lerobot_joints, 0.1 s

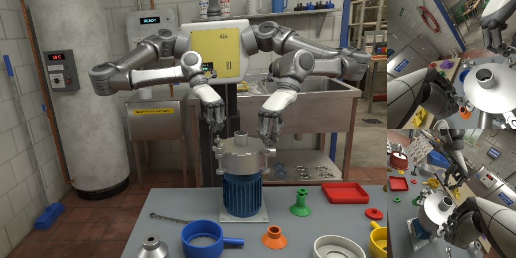R joints 64 42 -72 130 38 -76 67, 543 2 290, 0 0 -100, 83 56 0, 10, tips 16 36 134, 26 63 136, 6 61 135, -11 45 61. L joints 52 56 -52 114 61 -62 24, 655 168 286, 0 0 -100, -74 67 0, 10, tips 16 -36 134, 26 -61 135, 7 -64 135, -11 -44 63. Torso joints 819. Base. Camera 1456 41 602, -94 -12 -32, -10 99 -7
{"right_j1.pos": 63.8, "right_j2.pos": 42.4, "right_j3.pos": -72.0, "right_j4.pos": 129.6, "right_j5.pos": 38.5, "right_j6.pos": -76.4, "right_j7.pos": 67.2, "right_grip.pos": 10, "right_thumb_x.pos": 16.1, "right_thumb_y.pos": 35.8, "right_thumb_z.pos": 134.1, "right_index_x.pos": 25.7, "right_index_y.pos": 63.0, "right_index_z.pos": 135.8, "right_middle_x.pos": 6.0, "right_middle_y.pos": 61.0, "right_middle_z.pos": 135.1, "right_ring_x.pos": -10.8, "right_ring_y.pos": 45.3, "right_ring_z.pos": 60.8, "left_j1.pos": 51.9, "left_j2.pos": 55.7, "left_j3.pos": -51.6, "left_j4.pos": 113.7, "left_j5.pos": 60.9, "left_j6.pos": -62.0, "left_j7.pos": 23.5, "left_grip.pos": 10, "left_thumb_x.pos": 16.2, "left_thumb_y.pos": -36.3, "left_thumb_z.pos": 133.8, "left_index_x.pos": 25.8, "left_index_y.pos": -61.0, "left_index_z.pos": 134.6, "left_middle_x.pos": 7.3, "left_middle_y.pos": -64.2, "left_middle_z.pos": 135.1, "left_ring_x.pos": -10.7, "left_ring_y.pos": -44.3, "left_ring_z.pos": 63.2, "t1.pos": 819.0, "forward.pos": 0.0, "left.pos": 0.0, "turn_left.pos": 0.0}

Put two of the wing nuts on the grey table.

{"right_j1.pos": 61.8, "right_j2.pos": 47.0, "right_j3.pos": -71.5, "right_j4.pos": 129.8, "right_j5.pos": 39.7, "right_j6.pos": -71.0, "right_j7.pos": 61.5, "right_grip.pos": 0, "right_thumb_x.pos": 17.1, "right_thumb_y.pos": 47.8, "right_thumb_z.pos": 130.1, "right_index_x.pos": 24.1, "right_index_y.pos": 55.3, "right_index_z.pos": 133.3, "right_middle_x.pos": 6.5, "right_middle_y.pos": 57.5, "right_middle_z.pos": 133.4, "right_ring_x.pos": -10.8, "right_ring_y.pos": 46.1, "right_ring_z.pos": 60.3, "left_j1.pos": 53.5, "left_j2.pos": 58.3, "left_j3.pos": -51.2, "left_j4.pos": 106.6, "left_j5.pos": 78.5, "left_j6.pos": -57.9, "left_j7.pos": -2.6, "left_grip.pos": 0, "left_thumb_x.pos": 17.2, "left_thumb_y.pos": -50.2, "left_thumb_z.pos": 129.3, "left_index_x.pos": 24.3, "left_index_y.pos": -54.4, "left_index_z.pos": 132.5, "left_middle_x.pos": 6.1, "left_middle_y.pos": -56.6, "left_middle_z.pos": 131.5, "left_ring_x.pos": -10.7, "left_ring_y.pos": -44.9, "left_ring_z.pos": 61.2, "t1.pos": 818.9, "forward.pos": -0.2, "left.pos": 0.1, "turn_left.pos": 0.0}
